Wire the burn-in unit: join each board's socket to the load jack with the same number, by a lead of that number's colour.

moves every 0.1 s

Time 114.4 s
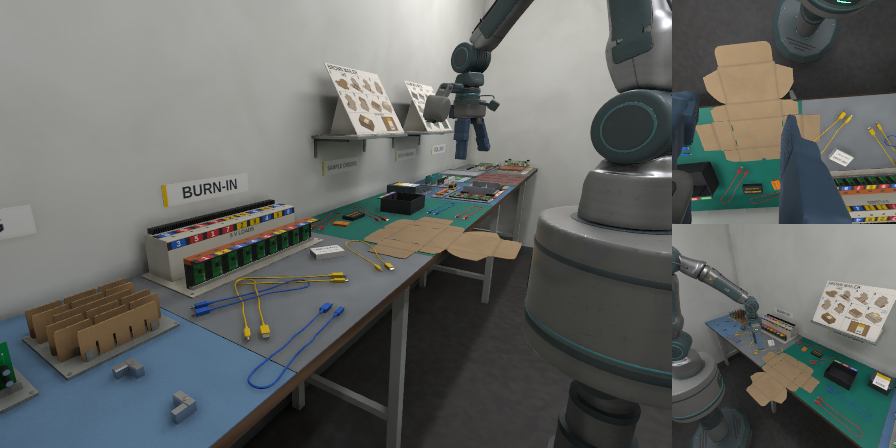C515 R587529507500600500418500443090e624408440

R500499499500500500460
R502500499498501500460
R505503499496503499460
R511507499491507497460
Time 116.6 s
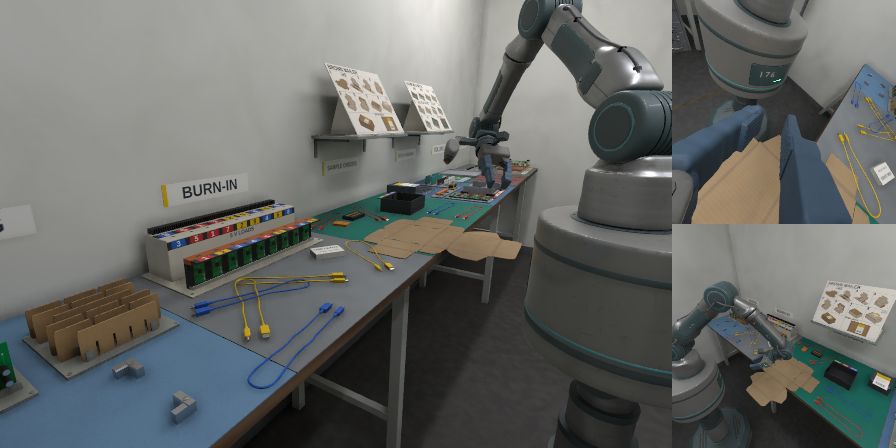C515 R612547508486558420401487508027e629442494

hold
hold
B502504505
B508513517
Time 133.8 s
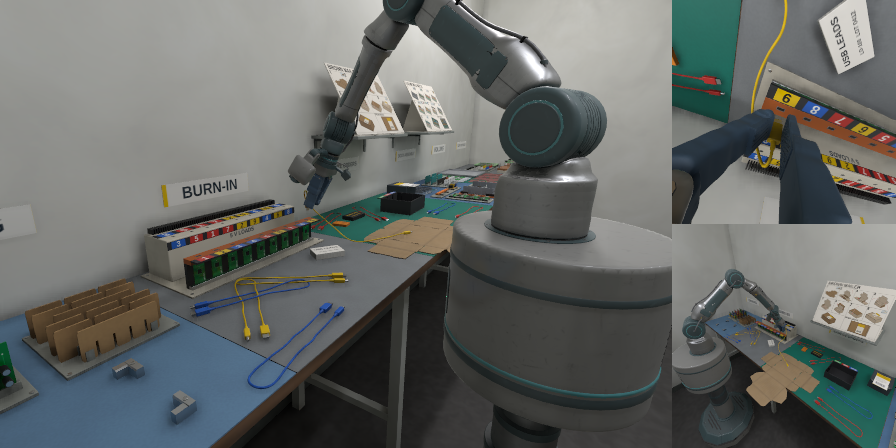C515 R477568528464592515455497411014e542440466

R499507499
R500504499501500500500
R500502499
hold
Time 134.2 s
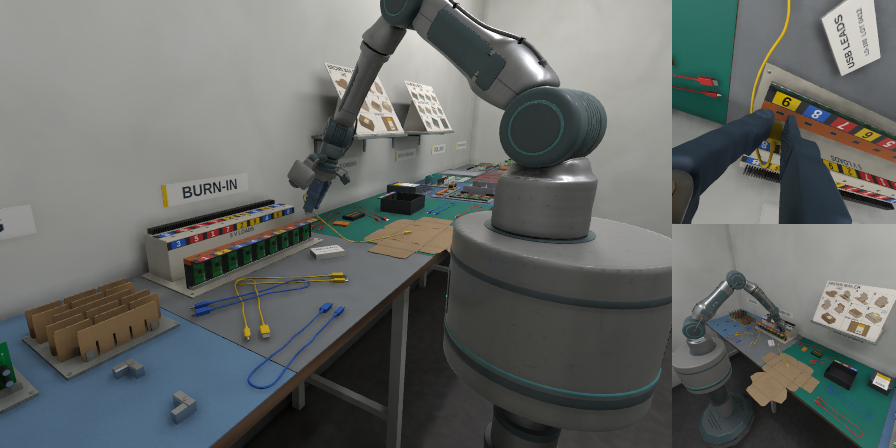C515 R477571528464592516456498410014e541442467

hold
hold
hold
hold
hold
R500498498
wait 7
R501501498
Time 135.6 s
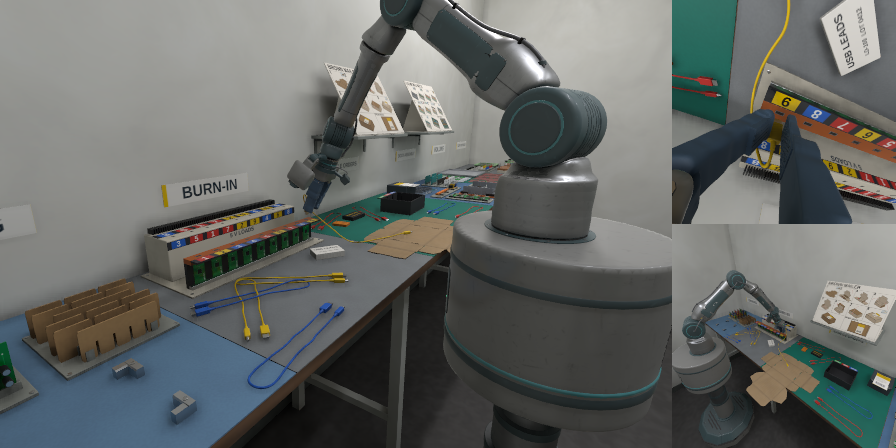C515 R477571528464592516455498410014e541442467

R501504497
R501505498
R500504498500500500500
R500503499
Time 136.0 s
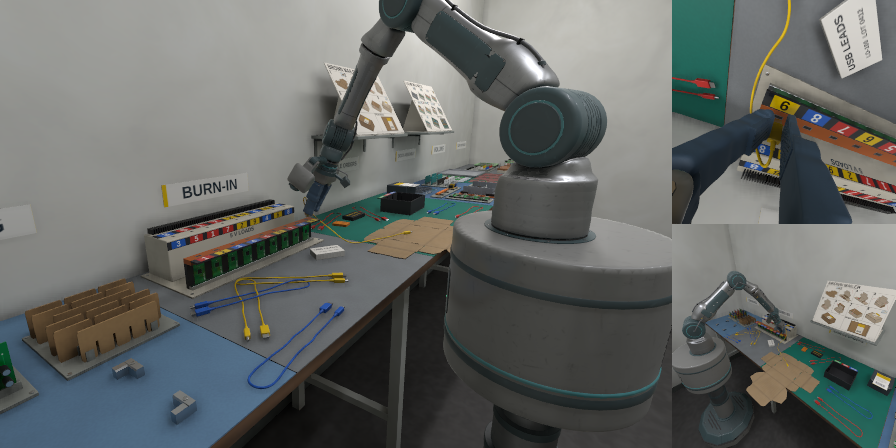C515 R477573528464592515455497411014e541443468

R500503499
R499503500
R497503500
R497502498
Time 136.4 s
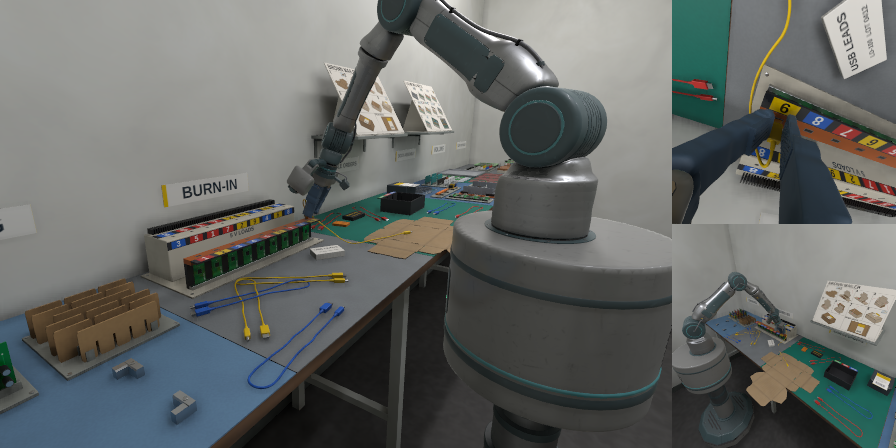C515 R476575528464592515455497411014e540445468

R499501497
R501500498
R502500500
R502501500
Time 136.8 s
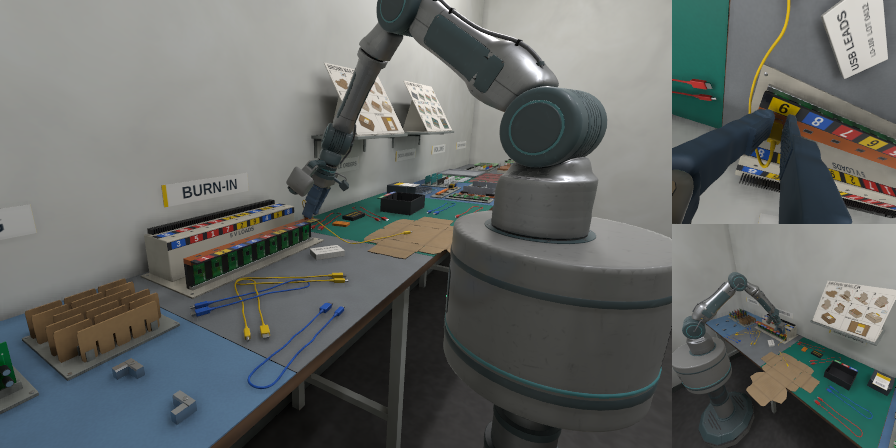C515 R476575528463592515455497411014e540445469

R501501499
R501503498
R501504498
R501504498
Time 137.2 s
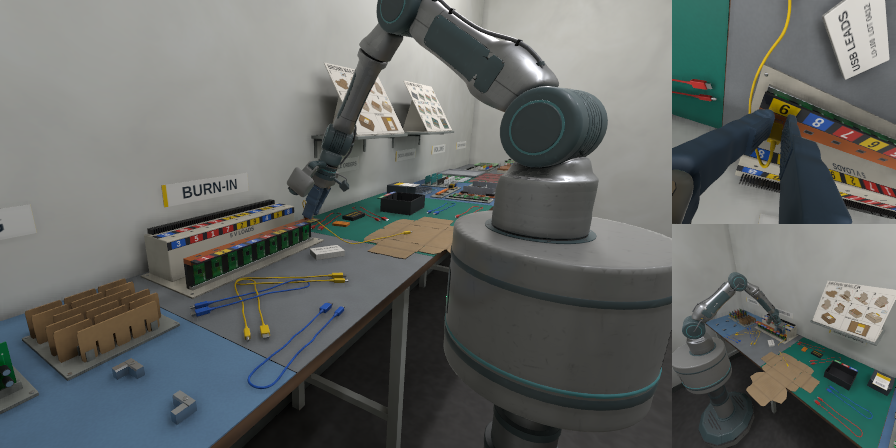C515 R476576528463592516455498411014e540445469

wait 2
R501504499
R501505498
R501507498
R501509498
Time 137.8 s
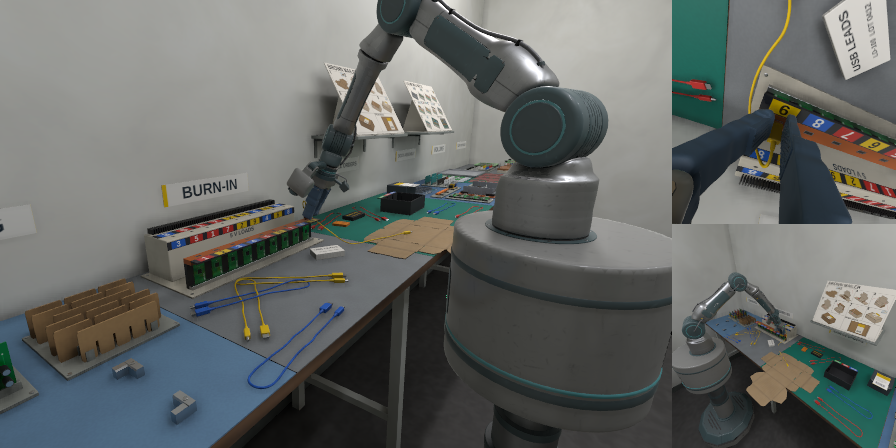C515 R476576528463592516455498411014e539445469

R501510498
R501511498
R501511498
R501510498498500497500
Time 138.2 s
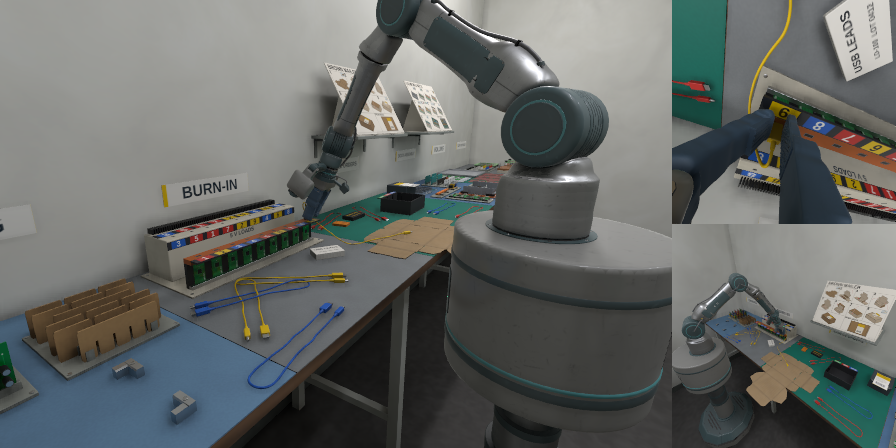C515 R476577528463592516455498411014e539446469

R502511497496500494500
R502511497495500492500
R503511496495500491500
R503512497496500493500
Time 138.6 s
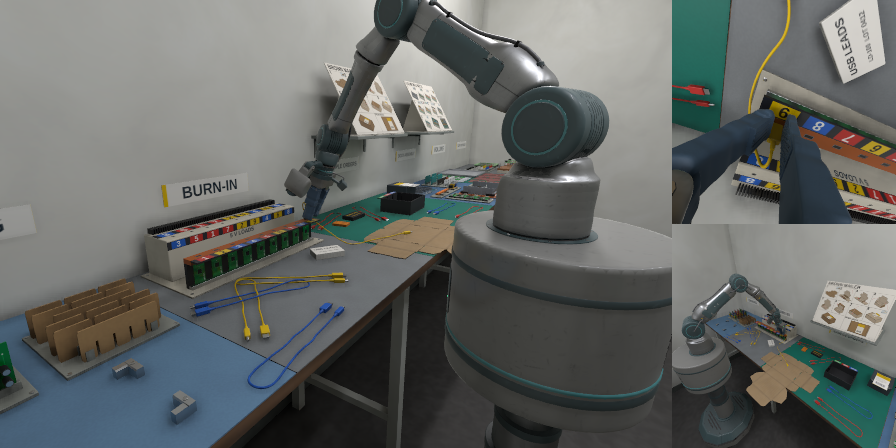C515 R476577528471595512455498411014e537448469

R503512497
hold
hold
R502506498
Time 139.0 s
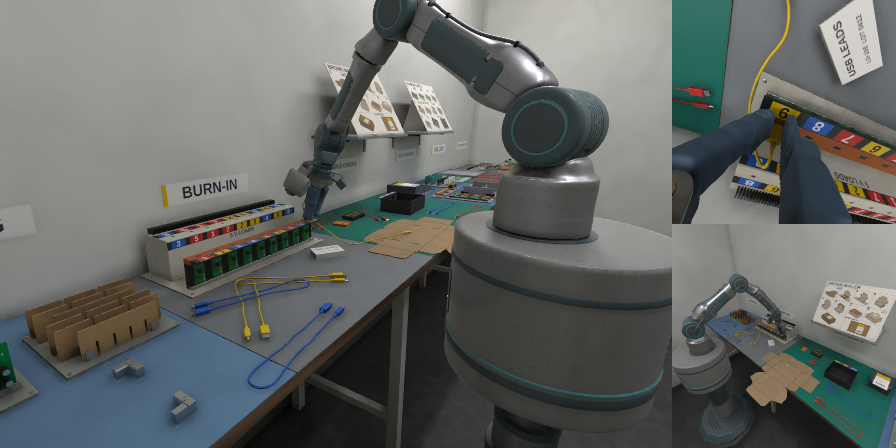C515 R477577528472595512455498411014e537448470

R501501498498500498511
R501500498
hold
hold
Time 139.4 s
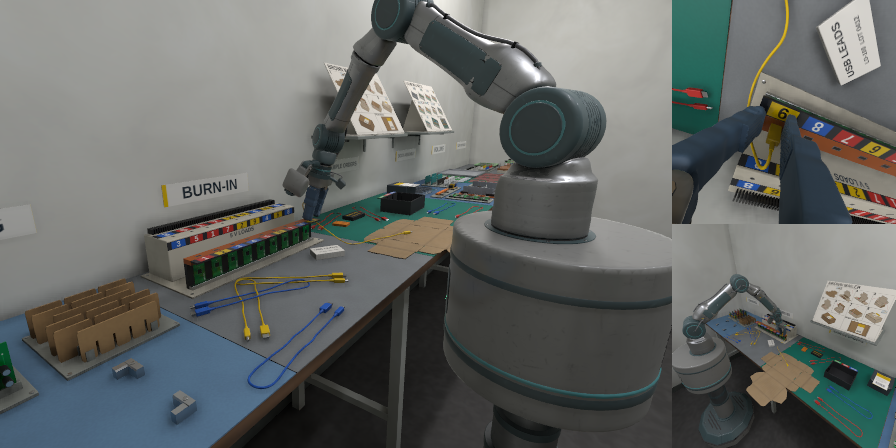C515 R477578528474596510455497411025e537448469

hold
R501497499
R501496499
hold
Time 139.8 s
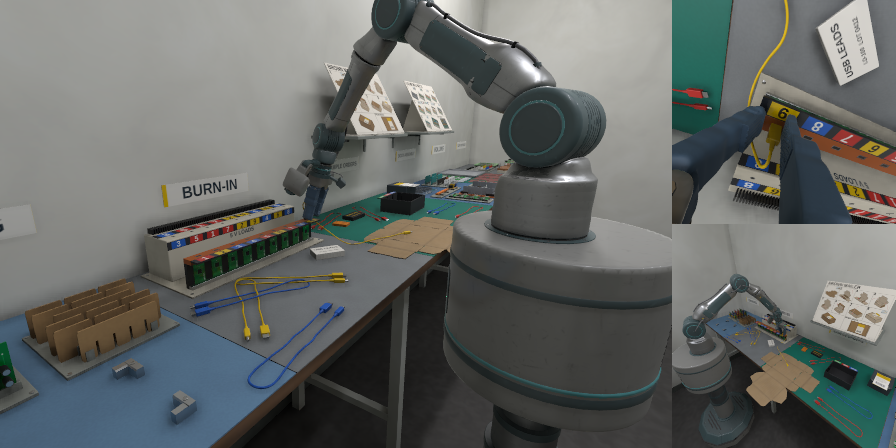C515 R477577528474596510455497411025e537448469

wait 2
R501497499
R502495498
R504490497
R508486495500500499500
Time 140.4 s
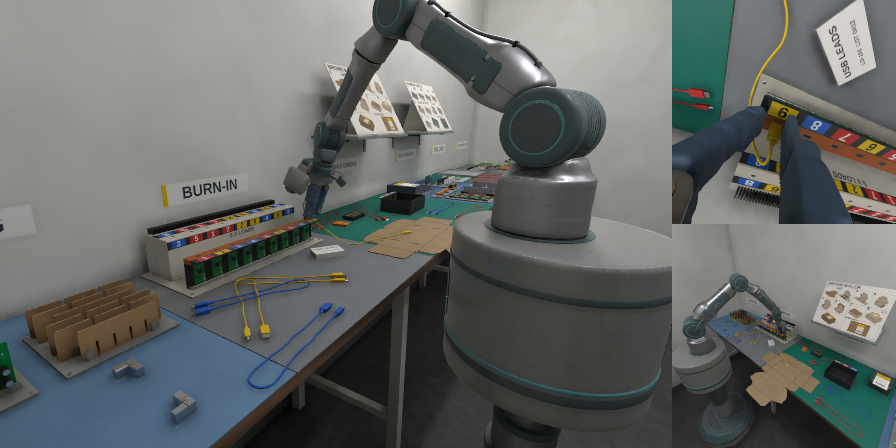C515 R477575527474596510455497411025e538446469

R515480494500499498500
R524476495500497496500
R536473498501494492500
R547473502501491488497
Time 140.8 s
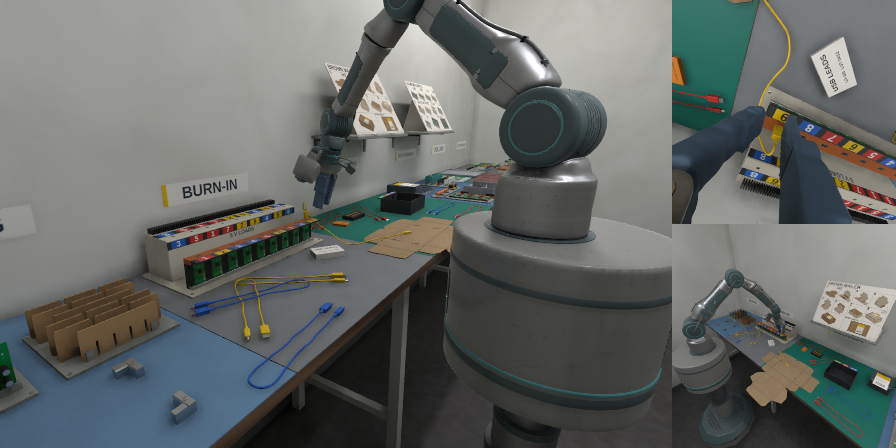C515 R487566526479597510459500409025e544438465

R556476506501488483500
R563481509501486479500
R565488513502485474500
R565495517502483469500
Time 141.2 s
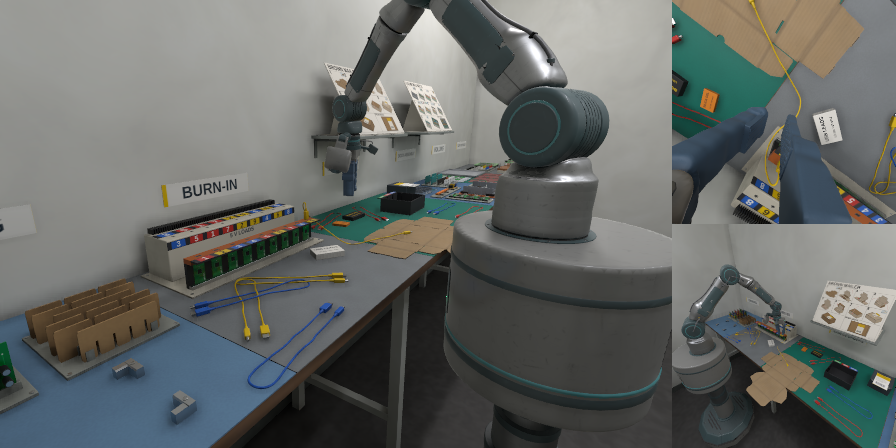C515 R512558530505599510479511403022e551433463

R563504521501481463500
R562511524501480459500
R560515527501479455500
R558516527501479454500
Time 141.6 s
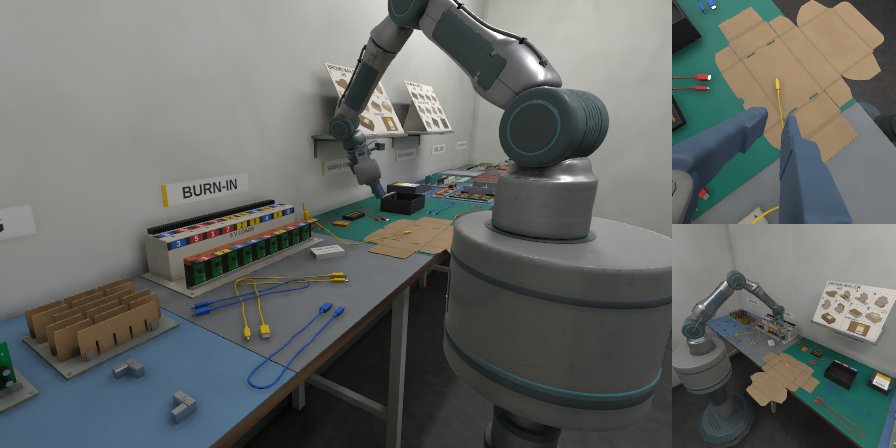C515 R539562541553583520516513402022e544444471

R551518525501481458500
R544520521501484463500
R533525516501488472500
R523530511500492481500
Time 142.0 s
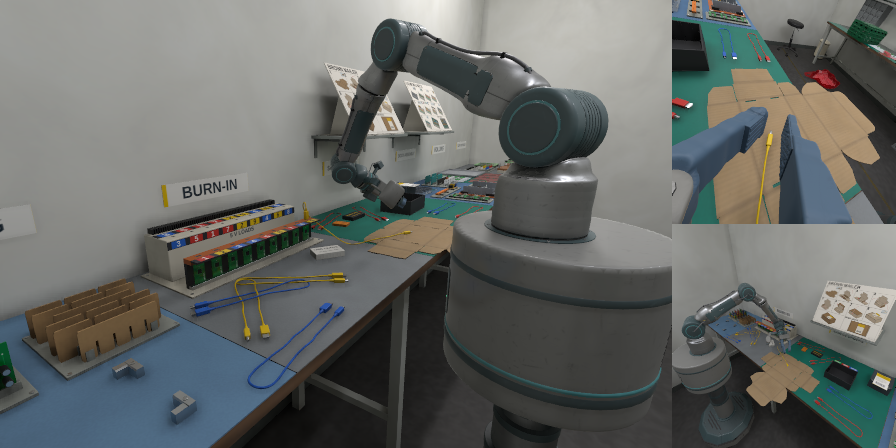C515 R557571550580548536541499409022e538464481

R515533505499496489500
R509534502499498494500
R505531500499500497500
R504525500499500499500
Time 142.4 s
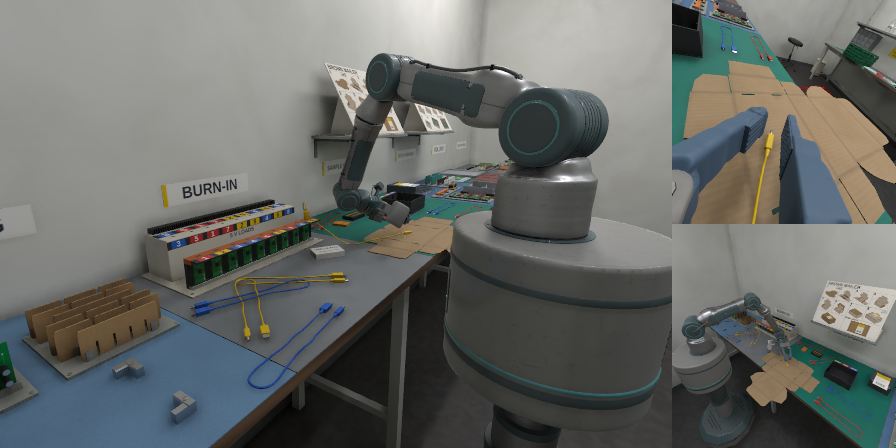C515 R561585552584539537543492410022e536480487

R503516500
R502509499500500500500
hold
hold
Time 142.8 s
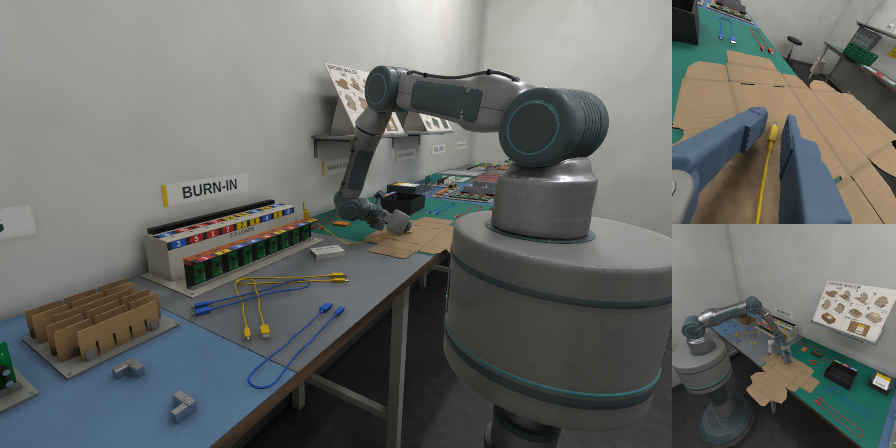C515 R562591553585539537543491410022e535485488

R500498499
hold
R501499499
R502500500
R503502501500499500500
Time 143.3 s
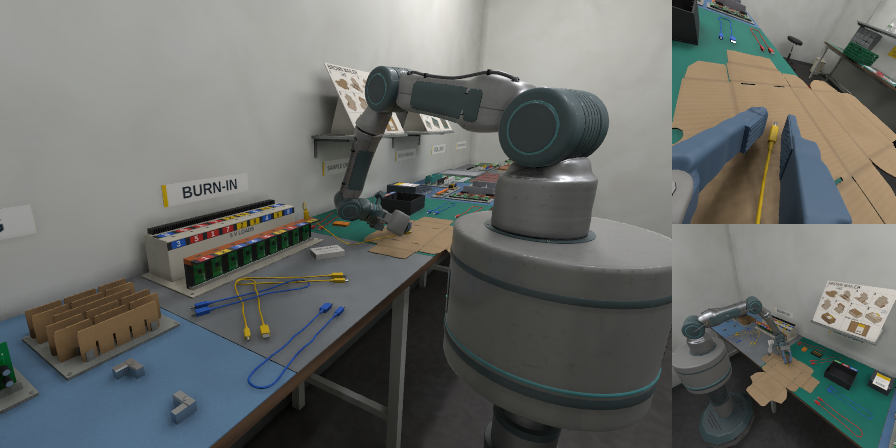C515 R563591553584539537543491410022e536485488

R503503501
R502504499500499501500
R501504499
R500504499
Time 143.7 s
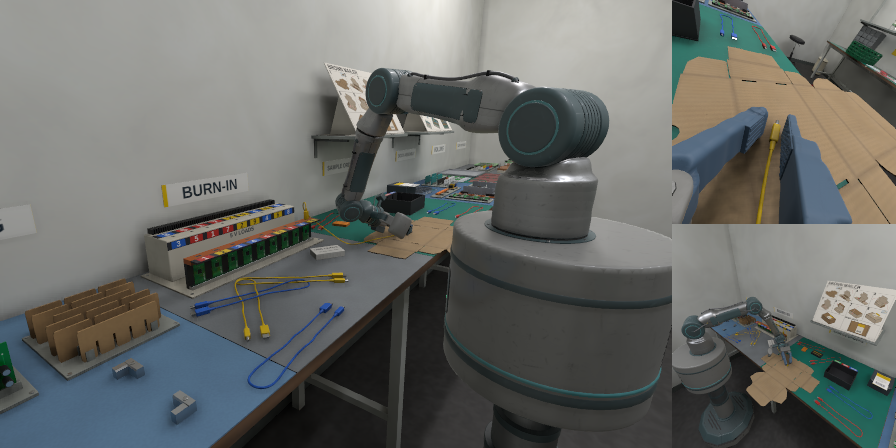C515 R563593553584539538544492411022e536486489

R500504499
R500505498
R500498499
hold
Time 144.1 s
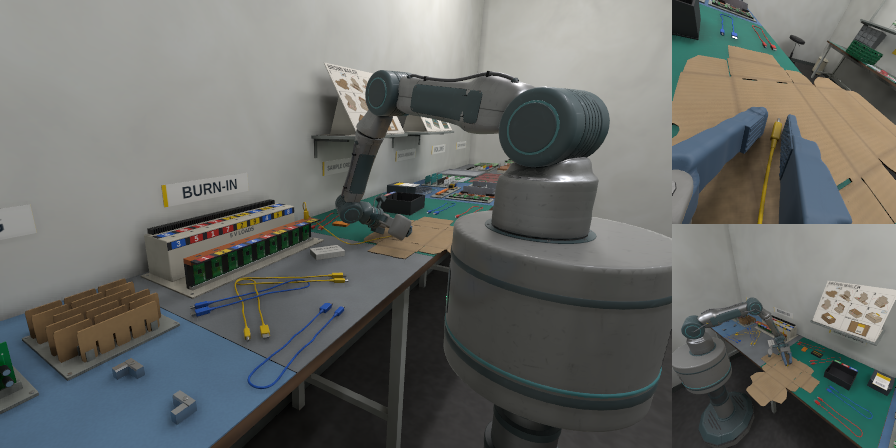C515 R563594554584539538545492411022e536487489

R500498499
R501499498
hold
hold
R501498498499500499500
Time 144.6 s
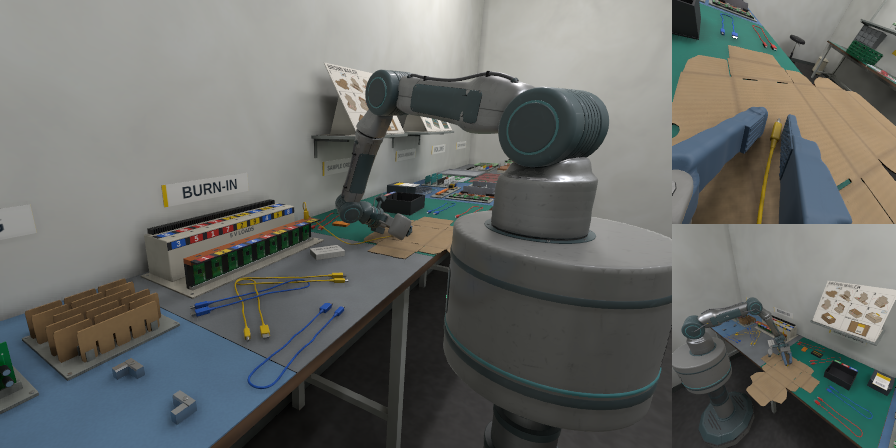C515 R563594554584539538545492411022e536487489

R502498498
R501498499
R500498500500500500478
hold
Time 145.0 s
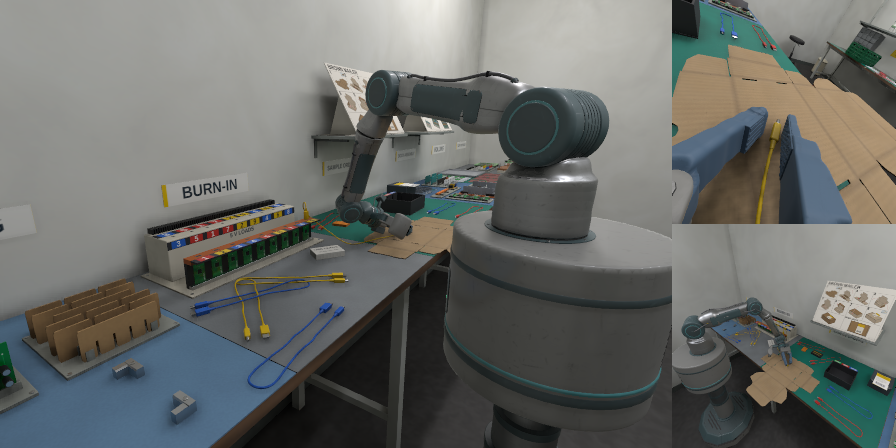C515 R563594554584539538545490411022e536487489

hold
hold
hold
hold
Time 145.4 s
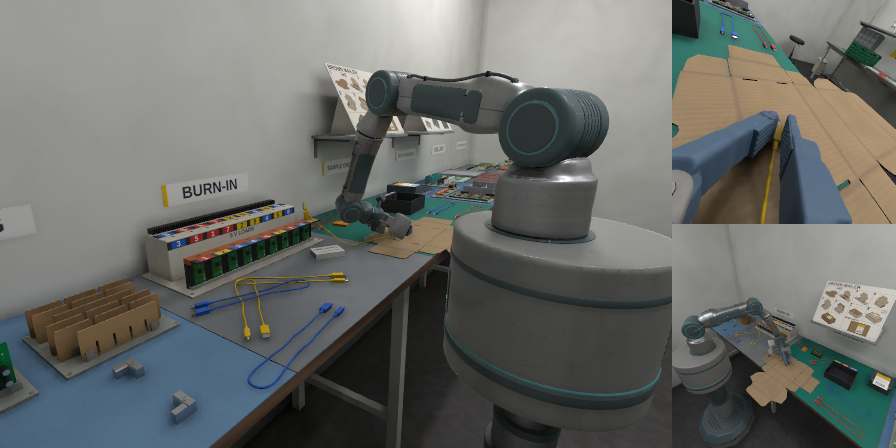C515 R563594554584539538545490411009e536487489

hold
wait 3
R500496499
R500491499
R498483497502501502500
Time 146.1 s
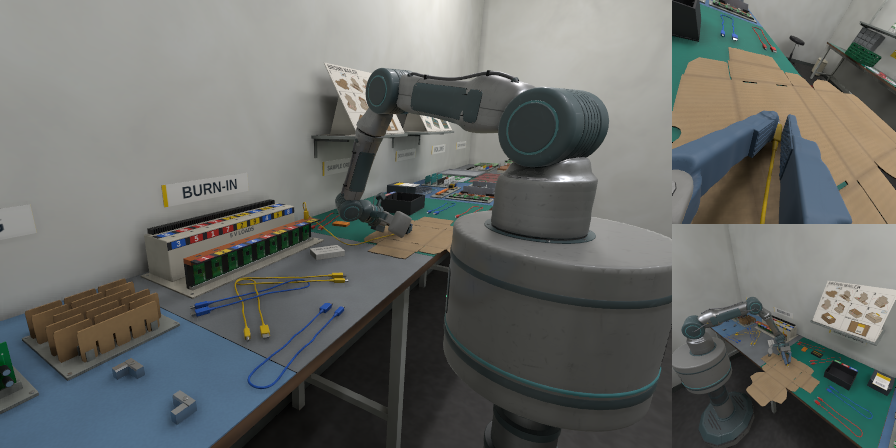C515 R563592554584539538545491411009e536486489

R494476495504503505500
R487467492509506512500
R480461488513510518500
R470457484518515526500
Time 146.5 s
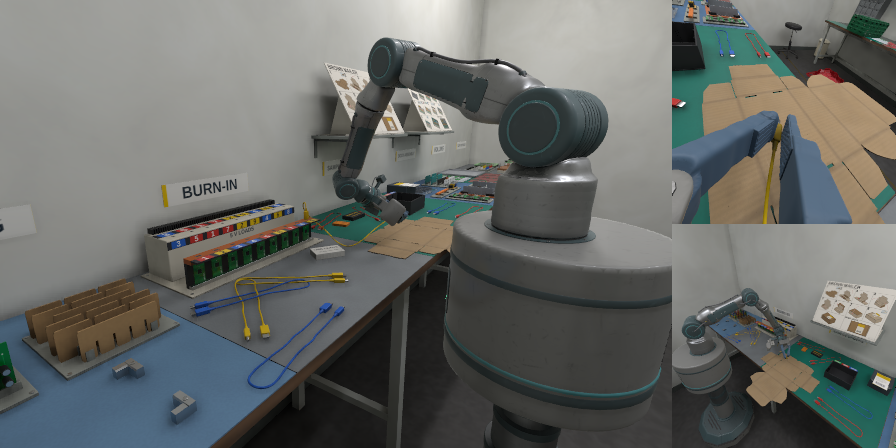C515 R557578550579550536535513407009e537470484

R462457481521519532500
R454459481522522536500
R449463482522524537500
R442469485520525538500
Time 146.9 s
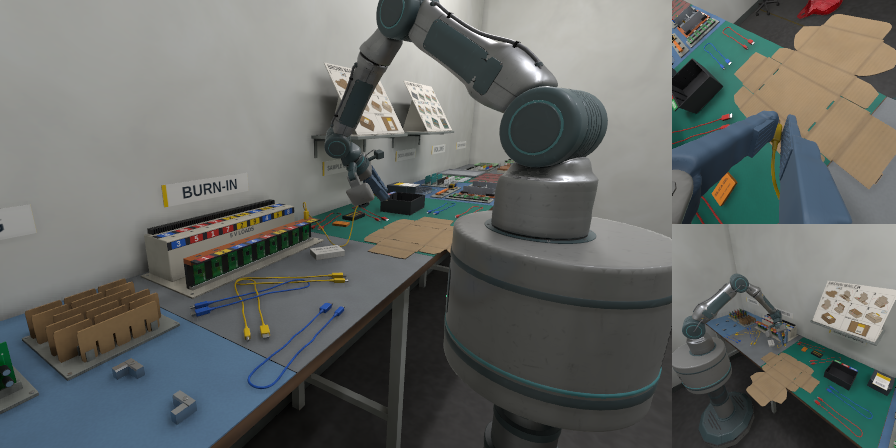C515 R537562543557574535488549414009e540447471

R436475488518526538500
R432479490515527538500
R429481491513527538500
R429481495511527537500
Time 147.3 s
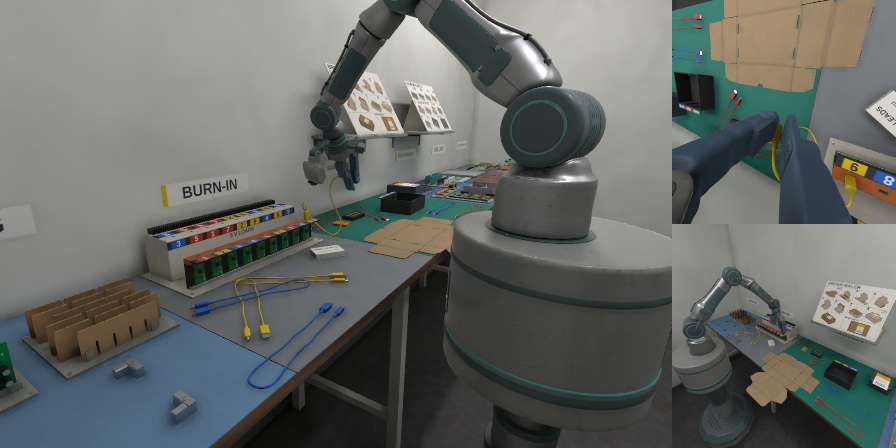C515 R508554539526590536432543441009e541437461

R430482499508526536500
R431485503506524533500
R433488506504521530500
R437492500502514524500
